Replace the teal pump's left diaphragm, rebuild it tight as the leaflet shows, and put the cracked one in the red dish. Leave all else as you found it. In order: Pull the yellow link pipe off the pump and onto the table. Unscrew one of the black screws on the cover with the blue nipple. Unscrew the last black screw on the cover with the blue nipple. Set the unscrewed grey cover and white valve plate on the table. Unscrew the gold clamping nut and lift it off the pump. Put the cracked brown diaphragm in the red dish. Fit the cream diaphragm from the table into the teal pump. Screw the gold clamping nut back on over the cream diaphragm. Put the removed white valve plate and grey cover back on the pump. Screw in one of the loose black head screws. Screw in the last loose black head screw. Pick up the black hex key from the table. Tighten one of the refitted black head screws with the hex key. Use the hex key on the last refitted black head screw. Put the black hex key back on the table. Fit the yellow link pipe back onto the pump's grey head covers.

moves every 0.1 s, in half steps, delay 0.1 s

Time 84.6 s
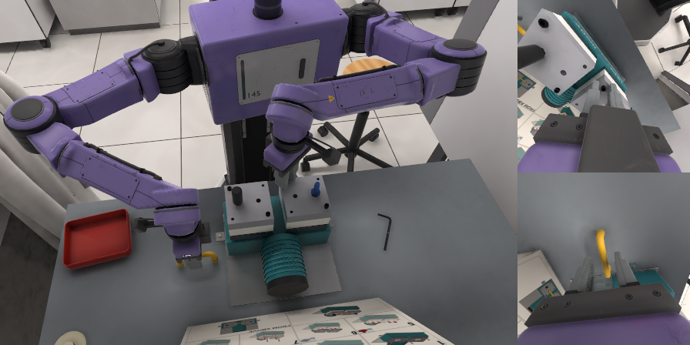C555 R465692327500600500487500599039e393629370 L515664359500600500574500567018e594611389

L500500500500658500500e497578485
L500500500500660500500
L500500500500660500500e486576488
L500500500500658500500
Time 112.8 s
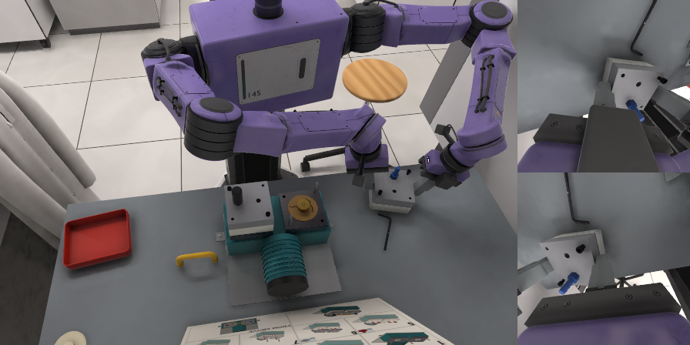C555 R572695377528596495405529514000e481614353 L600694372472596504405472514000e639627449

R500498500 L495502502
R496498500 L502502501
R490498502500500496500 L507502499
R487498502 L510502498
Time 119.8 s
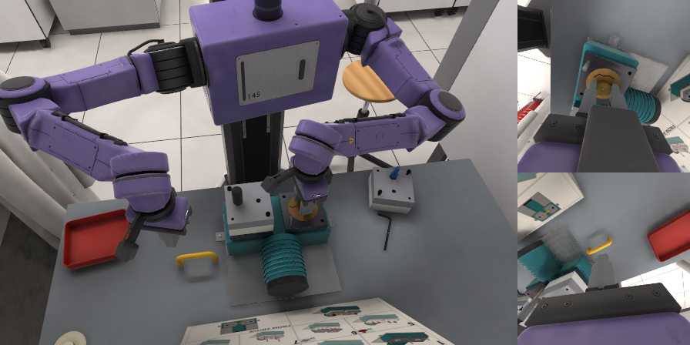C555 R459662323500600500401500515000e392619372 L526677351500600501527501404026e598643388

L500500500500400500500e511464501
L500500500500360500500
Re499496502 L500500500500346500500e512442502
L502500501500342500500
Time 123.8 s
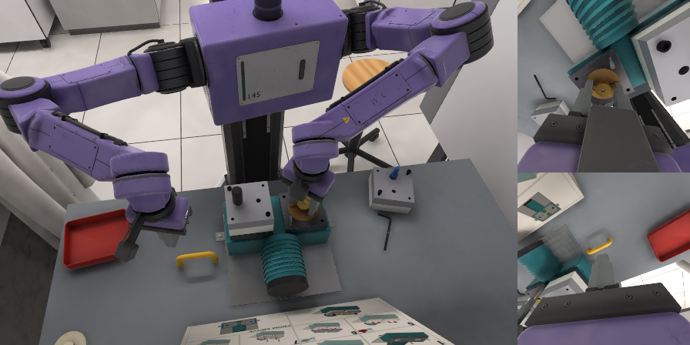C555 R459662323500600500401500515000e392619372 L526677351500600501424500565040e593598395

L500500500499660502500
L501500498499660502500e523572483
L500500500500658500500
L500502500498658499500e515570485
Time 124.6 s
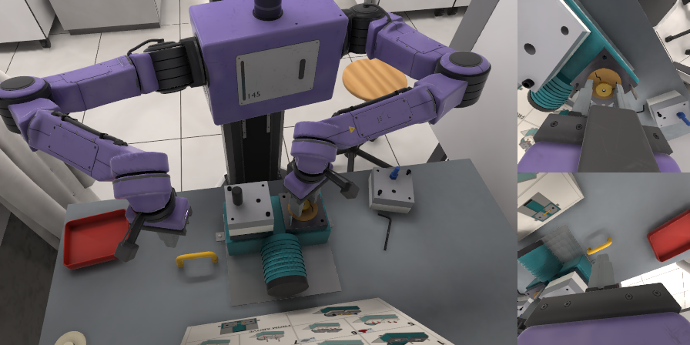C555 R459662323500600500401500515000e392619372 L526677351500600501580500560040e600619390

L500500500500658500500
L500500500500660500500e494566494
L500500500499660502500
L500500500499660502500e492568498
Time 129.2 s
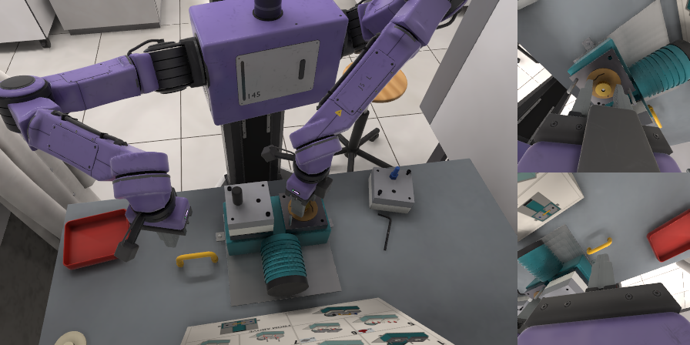C555 R459662323500600500401500515000e392618373 L526676351500600501441501420040e578581402

L500500500499640502500e561552471
L503500499499654502500
L501500498500658500500e555562470
L500500500500658500500
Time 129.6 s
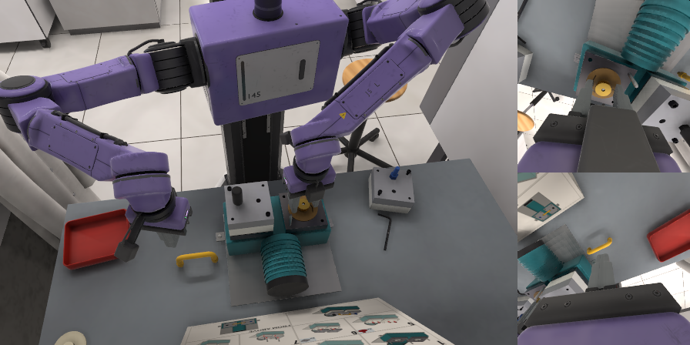C555 R459662323500600500401500515000e392619373 L526676351499600501402500481040e586587399

L500500500500658500500e545568474
L500500500499658502500
L501500498499658502500e536570479
L501500498499658502500
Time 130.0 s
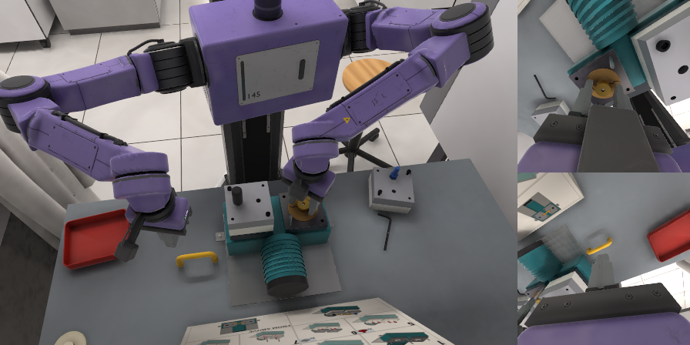C555 R459662323500600500401500515000e392618373 L526676351500600501424499565040e594598395

L500502500498658499500e526570482
L500500500498658499500
L499500502500658500500e519570485
L500500500500658500500
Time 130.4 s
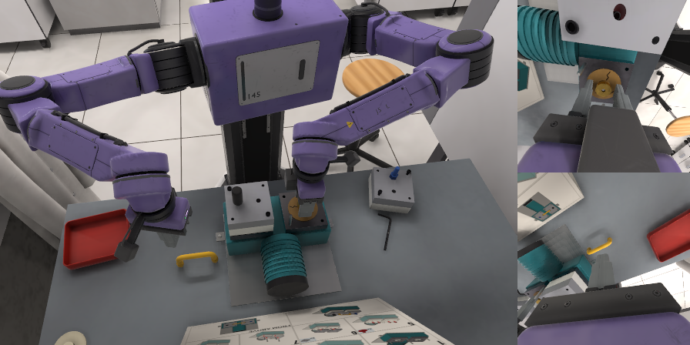C555 R459662323500600500401500515000e392619373 L526676351500600500503500600040e598609392

L502502501499660502500e513568489
L500502500499660502500
L500500500499660502500e506566492
L500500500500658500500
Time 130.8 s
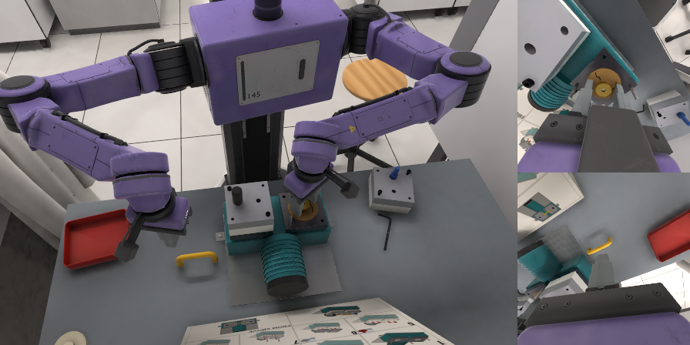C555 R459662323500600500401500515000e392618373 L526676351500600500580500560040e600619390

L500500500500658500500e501570494
Re501502498 L500500500500658500500
L500500500499658502500
L500502500499658502500e492566498
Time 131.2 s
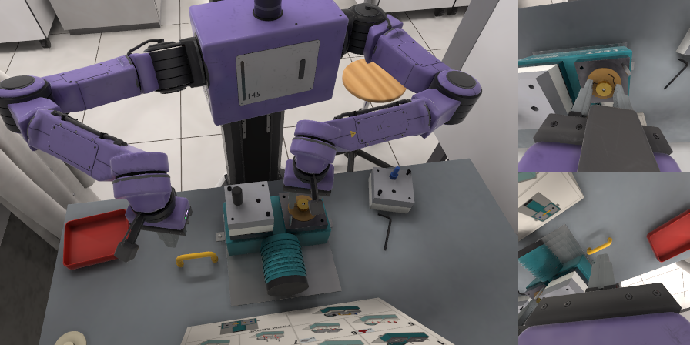C555 R459662323500600500401500515000e392618372 L526676351500600501597500475040e600630389

L500500500499660502500
L500500500500652500500e488560501
L500500500498610499500
L500500500500560500460
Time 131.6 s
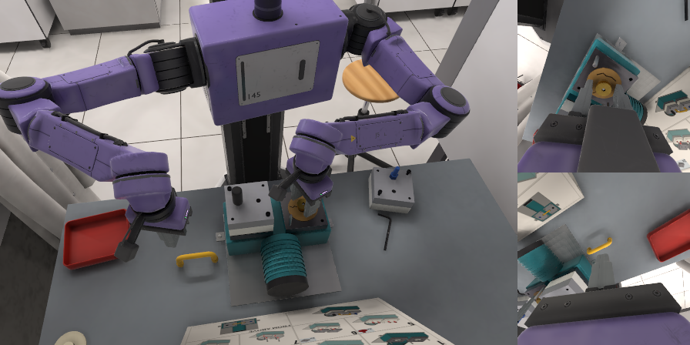C555 R459662323500600500401500515000e392619372 L526676351500600501543501410040e599640388

hold
L500500500500506500500
hold
hold
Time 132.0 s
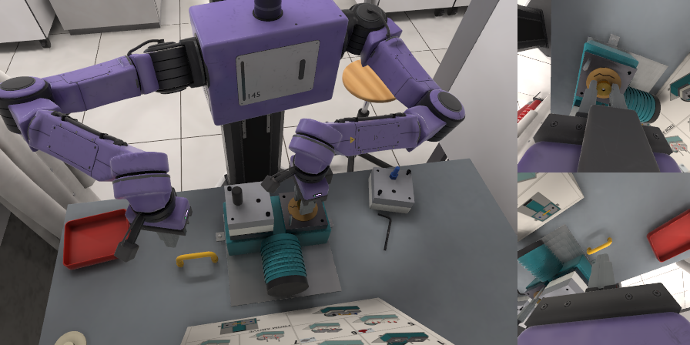C555 R459662323500600500401500515000e392619372 L526676351500600500527500404026e598643388

hold
L500500500500450500500e506486501
L500500500500400500500
L500500500500360500500e515444501
L500500500500346500500
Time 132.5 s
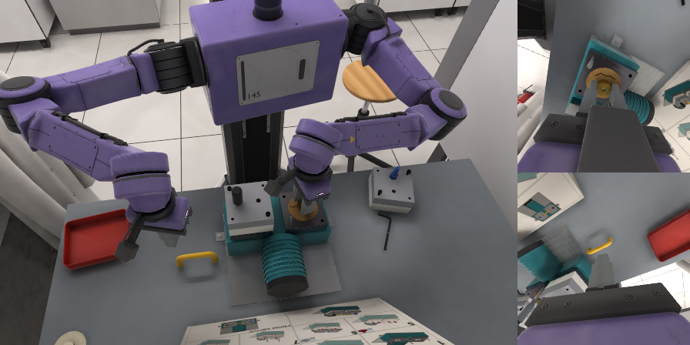C555 R459662323500600500401500515000e392619372 L526676351500600500547500411026e598641388

L502500501501342498500e508438502
L500500500501342498500
L500500500501342498500e506438506
L499500502501340498500
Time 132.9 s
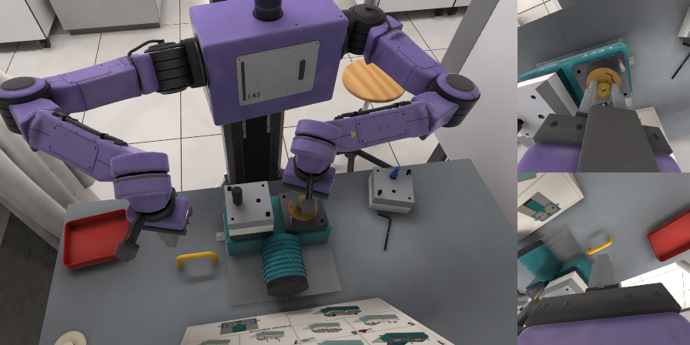C555 R459662323500600500401500515000e392619372 L526676351500600500598500479026e600631389

L499500502501340498500e496432507
L499500502501340498500
L499500502503342499500e493438510
L499500502503342499500
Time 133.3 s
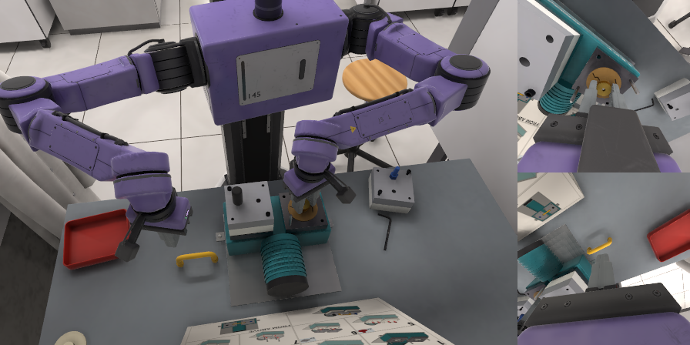C555 R459662323500600500401500515000e392619372 L526676351500600500577500563026e600620390

L497500501503340499500e485440510
L498500499501340498500
L498500499501340498500e479438514
L498500499500342500500
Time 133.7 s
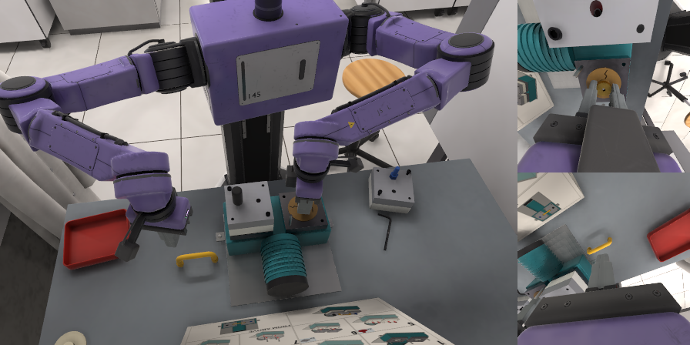C555 R459662323500600500401500515000e392619372 L526676351500600500499500600026e598609392

L498500499500342500500e474438518
L498500499500340500500
L498500499500340500500e464436521
L498500499500340500500
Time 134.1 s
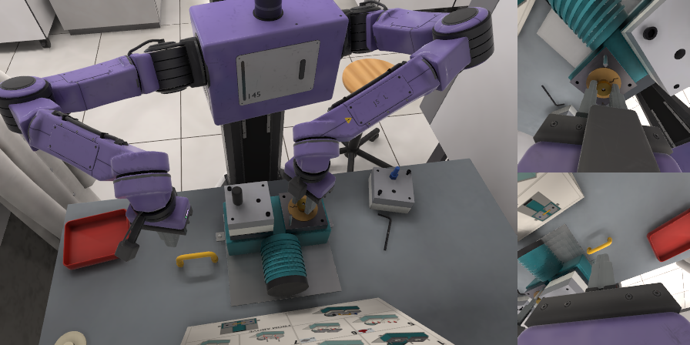C555 R459662323500600500401500515000e392619372 L526676351500600500421499562026e594598395

L498500499500342500500e455440526
L499500497501342498500
L499500497501342498500e445444527
L501500498501348498500
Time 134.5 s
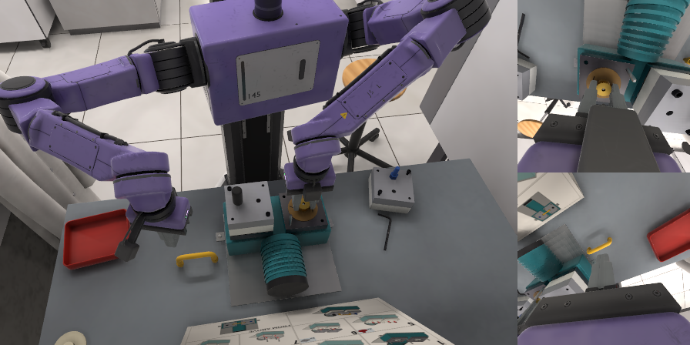C555 R459662323500600500401500515000e392619372 L526676351499600500403500477026e587588399

L501500498499390497500
L501500498498438499513
hold
L501500498500494500500
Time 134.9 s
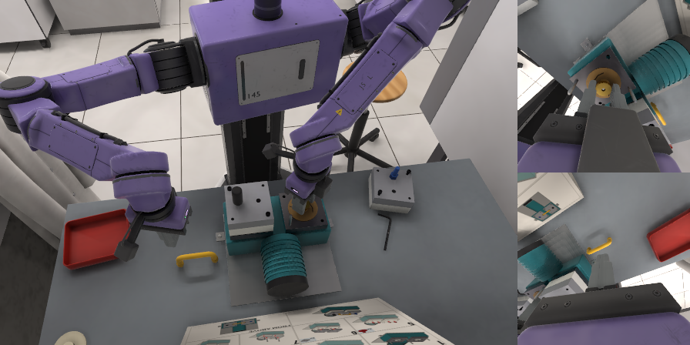C555 R459662323500600500401500515000e392619372 L526676351500600500439500421039e579581402

hold
hold
hold
L499500502500550500500e524520488
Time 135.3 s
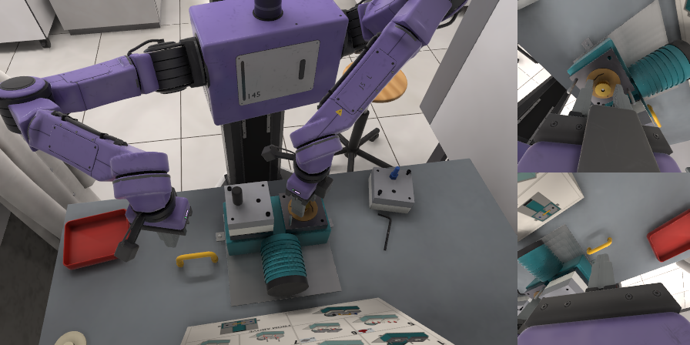C555 R459662323500600500401500515000e392619372 L526676351500600500441500419039e578581403

L499500502500600500500
L502500501500640500500e559552470
L503500499500654500500
L503500499500656500500e556564471
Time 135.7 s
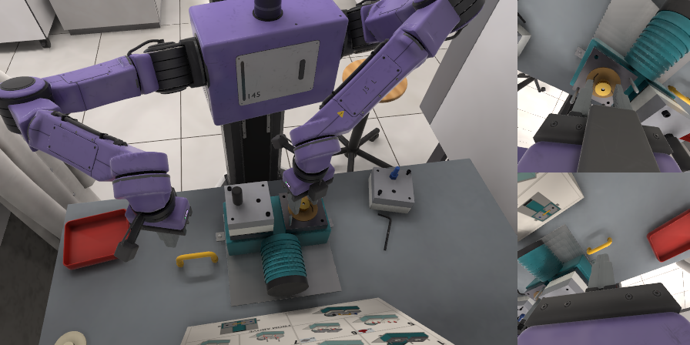C555 R459662323500600500401500515000e392619372 L526676351500600500408500460039e583585400

L500500500500658500500
L500500500499658502500e545568474
L500500500499658502500
L501500498499658502500e536570479
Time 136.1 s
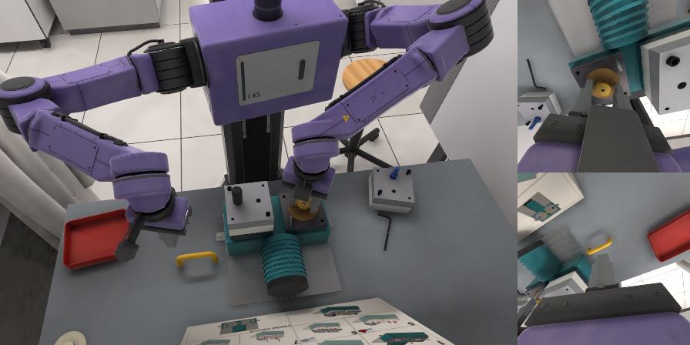C555 R459662323500600500401500515000e392619372 L526676351500600501411499546039e592595396

L501500498500658500500
L500500500498658499500e526570482
L500500500498658499500
L499502502500660500500e519568485
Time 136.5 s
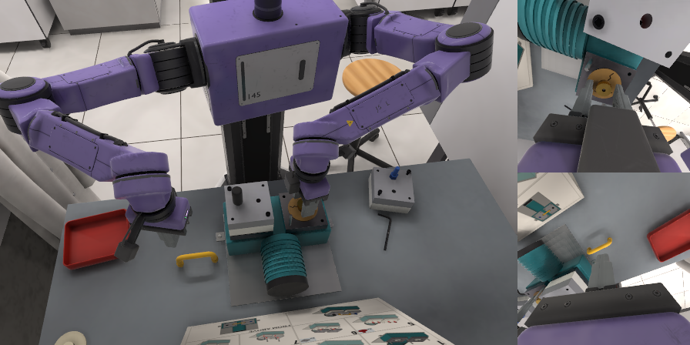C555 R459662323500600500401500515000e392619372 L526676351500600500481499598039e597606392

L502502501500660500500
L502502501499658502500e513568489
L500500500499658502500e510570490
L500500500499658502500
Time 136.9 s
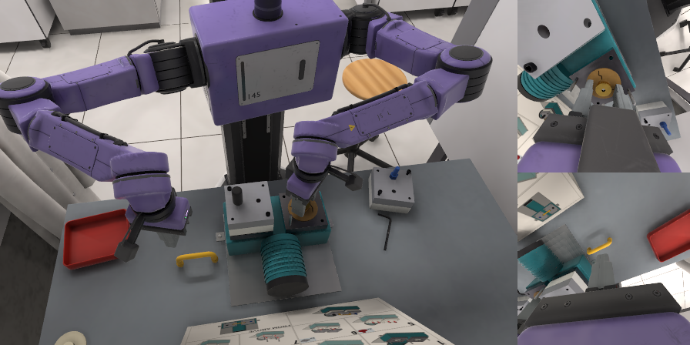C555 R459662323500600500401500515000e392619372 L526676351500600501565500576039e600616390

L500500500500658500500e500566491
L500500500500658500500
L500500500500660500500e494568494
L500500500499660502500
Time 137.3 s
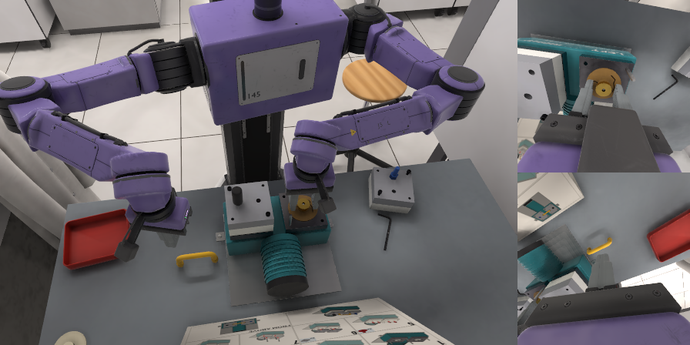C555 R459662323500600500401500515000e392619372 L526676351500600501600500497039e600627389

L500502500499660502500e490568497
L500500500499658502500
L500500500499650502500e485560499
L500500500498608499500
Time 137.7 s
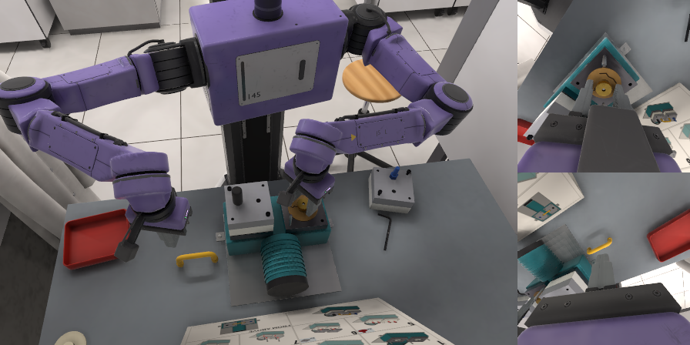C555 R459662323500600500401500515000e392619372 L526676351500600501560501420039e599638388

L500500500500562500461
hold
hold
hold
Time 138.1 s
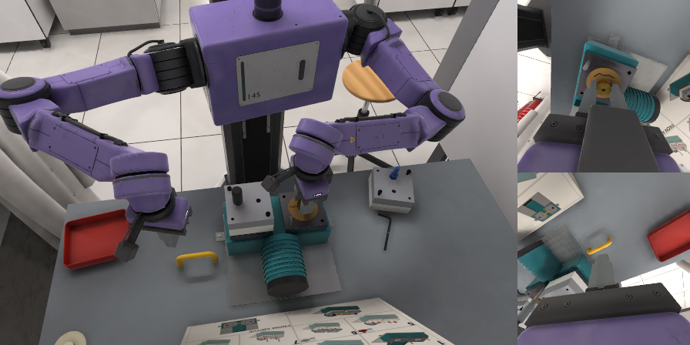C555 R459662323500600500401500515000e392619372 L526676351500600500527501404027e598643388

hold
hold
L500500500500450500500e504484500
L500500500500400500500
L500500500500360500500e515444501
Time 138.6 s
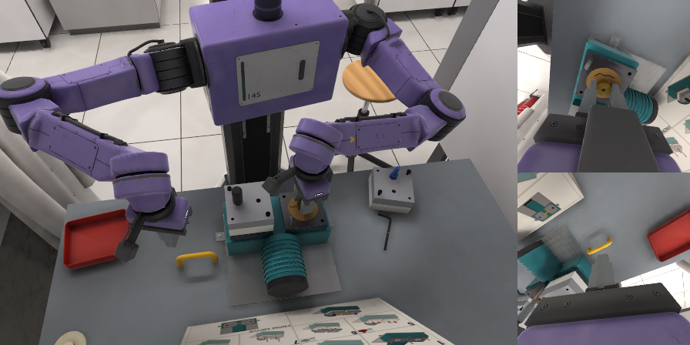C555 R459662323500600500401500515000e392619372 L526676351500600500538501408026e598643388

L500500500501346498500e513436500
L500500500501342498500
L500500500501340498500e507436504
L500500500501340498500
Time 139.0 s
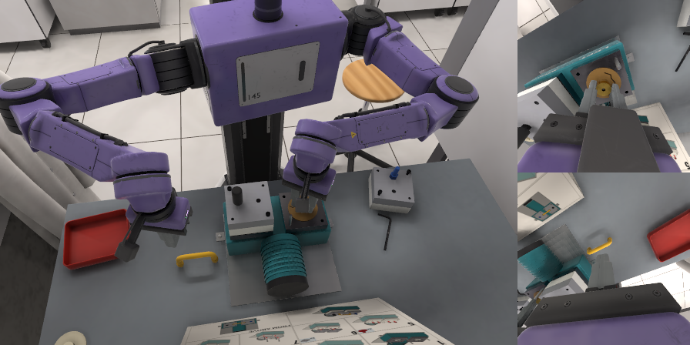C555 R459662323500600500401500515000e392620372 L526676351500600500595500468026e600633388

L500500500501340498500e502440505
L500500500501342498500
L500500500501342498500e495436509
L499500502501342498500
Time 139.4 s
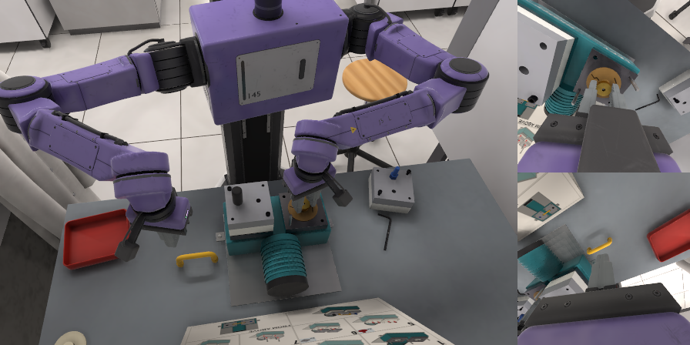C555 R459662323500600500401500515000e392619372 L526676351500600500584500554026e601623389

L499500502501340498500e490438510
L499500502503340499500
L498500499503340499500e482436513
L498500499503340499500
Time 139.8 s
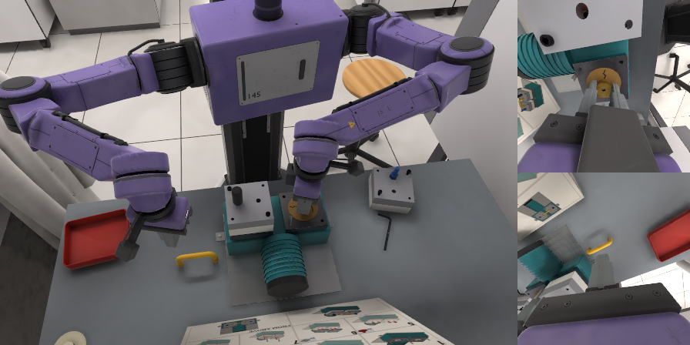C555 R459662323500600500401500515000e392619372 L526676351500600500510500599026e599612391

L498500499503340499500e475436516
L498500499500342500500
L498500499500342500500e469438520
L498500499500342500500
